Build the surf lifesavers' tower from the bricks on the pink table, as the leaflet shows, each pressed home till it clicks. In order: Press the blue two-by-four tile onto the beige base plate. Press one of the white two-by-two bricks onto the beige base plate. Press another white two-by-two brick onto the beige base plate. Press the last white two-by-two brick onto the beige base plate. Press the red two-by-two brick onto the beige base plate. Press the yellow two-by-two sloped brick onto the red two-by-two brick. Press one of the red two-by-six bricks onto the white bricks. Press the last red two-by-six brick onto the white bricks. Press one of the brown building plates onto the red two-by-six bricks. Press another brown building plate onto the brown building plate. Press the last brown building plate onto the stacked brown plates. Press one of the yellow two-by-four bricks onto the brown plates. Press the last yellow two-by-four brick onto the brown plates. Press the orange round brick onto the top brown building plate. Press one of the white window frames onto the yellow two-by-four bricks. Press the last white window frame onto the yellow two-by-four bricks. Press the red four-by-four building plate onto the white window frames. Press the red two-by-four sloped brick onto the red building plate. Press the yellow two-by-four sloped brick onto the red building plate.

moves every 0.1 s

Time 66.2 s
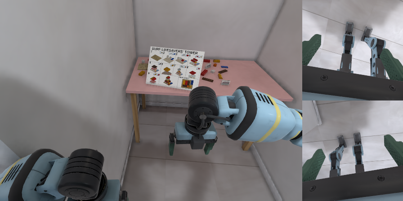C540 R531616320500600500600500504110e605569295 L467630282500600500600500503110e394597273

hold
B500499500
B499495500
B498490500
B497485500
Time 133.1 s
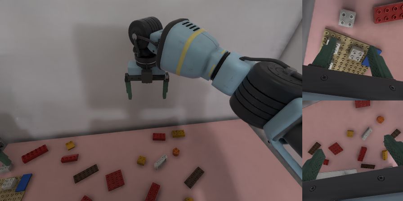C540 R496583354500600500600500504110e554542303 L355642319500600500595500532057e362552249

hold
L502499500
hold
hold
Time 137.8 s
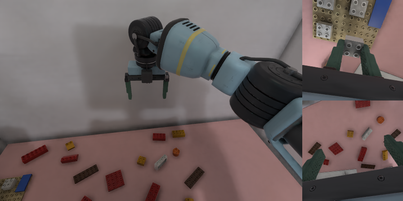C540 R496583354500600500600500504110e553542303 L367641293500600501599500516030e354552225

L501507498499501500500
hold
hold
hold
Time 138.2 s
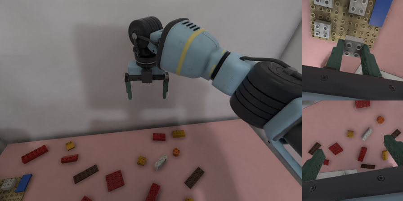C540 R496583354500600500600500504110e553542303 L367643292500600500599500515030e354552225

L498523500
L497543500
L497536499499499500500e504505521
L499514500
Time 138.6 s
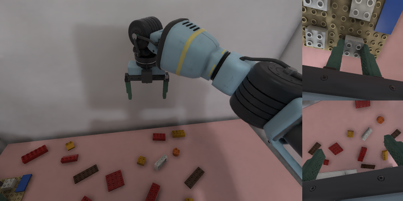C540 R496583354500600500600500504110e553542303 L366655292500600498599500515031e356554231

L501502501
L502501500
L500500501
L498501501
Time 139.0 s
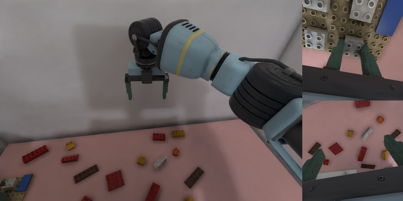C540 R496584354500600500600500504110e552543303 L366656293500600499599500516030e356554233

L498501499
L499500497
L501500498
L503502501
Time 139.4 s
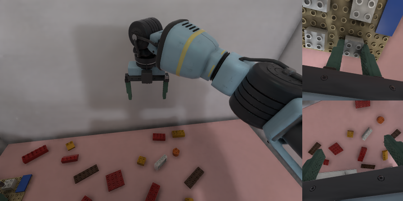C540 R496583354500600500600500504110e552543303 L366656292500600499599500516030e356554232

L503508502
L501513501
L500512500
hold
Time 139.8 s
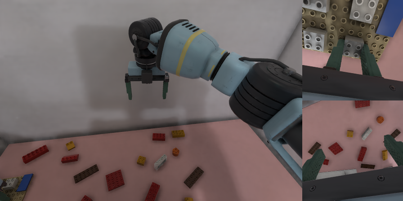C539 R496583354500600500600500504110e552543304 L366657293500600499599501516030e355555234

L501506500
L501502500
L501501500
hold
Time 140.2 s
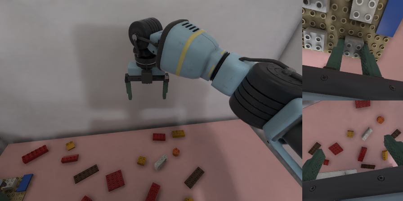C540 R496584354500600500600500504110e553543303 L367656293500600499599501516030e356554233

hold
hold
L500500499500500500527
L500499499
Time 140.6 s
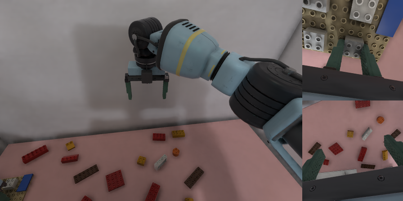C540 R496583354500600500600500504110e552542303 L367657293500600499599501516033e356554233

L500495500
L500490500
L500481500
L502473502
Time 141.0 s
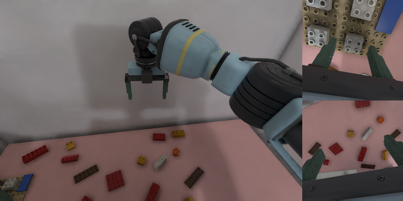C540 R496583354500600500600500504110e552542303 L367654292500600499599501516057e355553230

L508472507500498500500
L517476514500494499500
L530486523500489499500
L541495530500485500500
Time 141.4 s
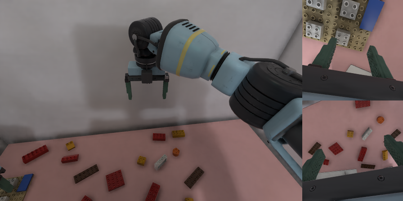C540 R496583354500600500600500504110e553542303 L374642299500600500597500525057e356552232

L550502530500482500500
L555505526500480500500
L556507518500480500500e516504541
L556507511500480500500e516503536
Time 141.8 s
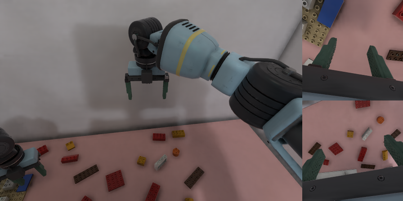C540 R496583354500600500600500504110e552543303 L393643308500600499588500547057e361554250

L555506502500479500500e516505531
L555506493500479500500e515507525
L556507484500480499500e515507523
L555507478501480499500
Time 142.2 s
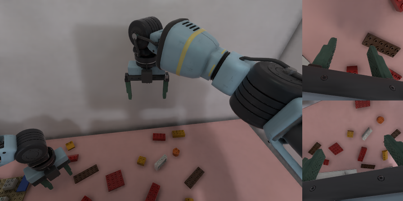C540 R496583354500600500600500504110e553542303 L420646307500600500567501574057e368556262

L551507472500481500500
L546505471500483500500
L533505475500487500500
L521503483500492499500
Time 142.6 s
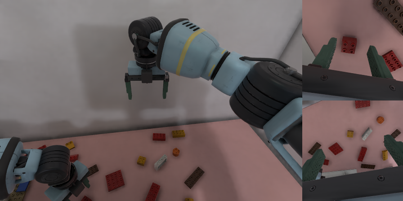C540 R496583354500600500600500504110e552542303 L439649295499600500548500588057e374561269

L510501491500496499500
hold
hold
hold
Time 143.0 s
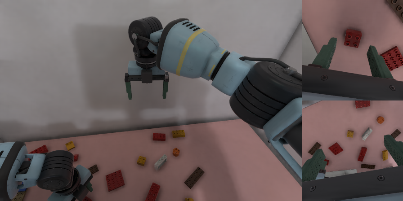C540 R496583354500600500600500504110e553542303 L442649293500600500545500590057e375562269

L500505500
L499510500499500500500
L499516500
L499518500e504506503
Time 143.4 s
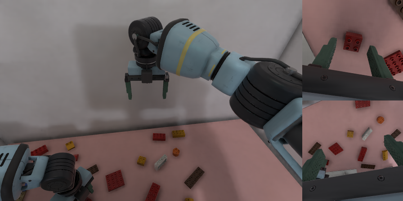C540 R496583354500600500600500504110e553542303 L441654293500600499545501590057e376564270

L500515500
L500510500
hold
hold
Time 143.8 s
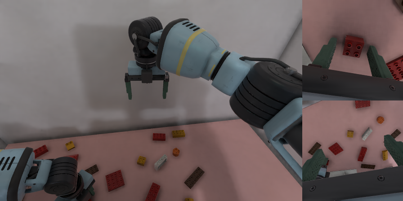C540 R496583354500600500600500504110e553542303 L441657293500600499545501589057e377566271

hold
L500500501500500500460
L500500500500500500460
L500500500500500500460
L500500500500500500462
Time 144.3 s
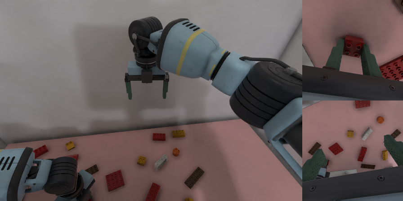C540 R496583354500600500600500504110e553542303 L441657293500600499545501589031e377566271

hold
hold
L500499500
L500495500
L495491500500498500500
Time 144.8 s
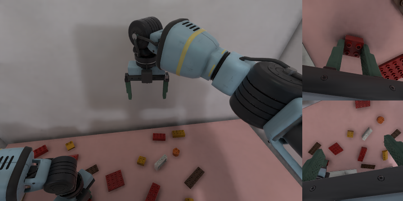C540 R496583354500600500600500504110e553542303 L441656293500600499544501590030e377566270

L488487500500496500500
L475486500500494500500
L460487500500490500500
L449489500500486500500e472484462
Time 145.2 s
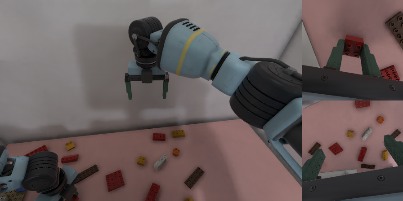C540 R496583354500600500600500504110e553542303 L428650293500600499533501594030e369562262

L442491501500485500500e474484459
L439492501500484500500e477487457
L438494500500484500500e481491457
L438495501500484501500e486492462
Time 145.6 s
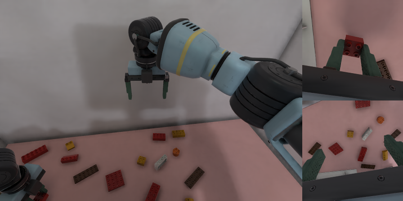C540 R496583354500600500600500504110e553542303 L402647294501600500510500599030e359556244

L438497501500483501500
L443500501500484500500
L450502500500487500500
L461503500500490501500
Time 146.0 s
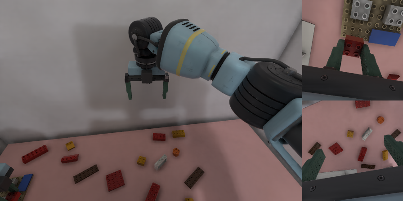C540 R496583354500600500600500504110e553542303 L379648294501600499489501599030e356554232

L476503501500494501500
L488502501500497500500
hold
hold
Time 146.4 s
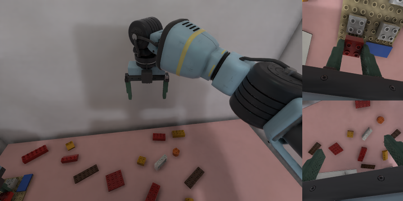C540 R496583354500600500600500504110e553542303 L375648294500600499484501599030e355554230

hold
hold
Le500496503
hold
Le500494503
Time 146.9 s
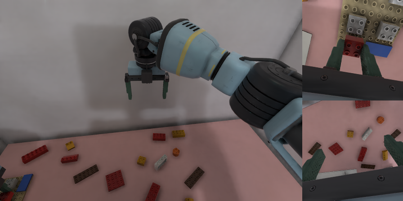C540 R496583354500600500600500504110e553542303 L375648294500600499485501599030e355553231

hold
L500500501e500494503
Le500494503
hold
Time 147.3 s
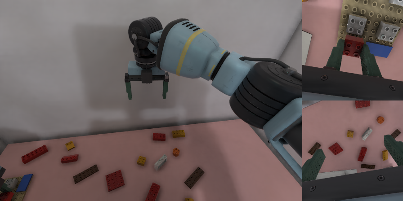C540 R496583354500600500600500504110e553542303 L375648294500600499485501599030e356551232

hold
hold
L501502499
L502505500500499501500
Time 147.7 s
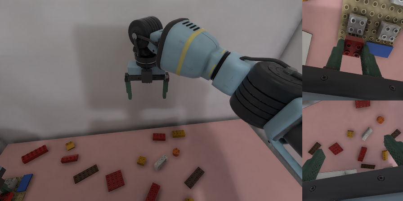C540 R496583354500600500600500504110e553542303 L375649294500600499484501599030e356550233

L502510500
L501514500e501506503
L499513500
L499509499
